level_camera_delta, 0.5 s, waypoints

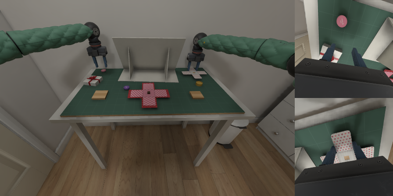R 354 381 817, 1 100 0, 100 -1 2, 52. L -321 317 743, 1 100 -1, 100 -1 2, 53. Base. Head -1 39. Camera 413, 0 64 77, 100 0 0

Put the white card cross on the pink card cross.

R500500500500500500494 L473512571501500501500 B500500500
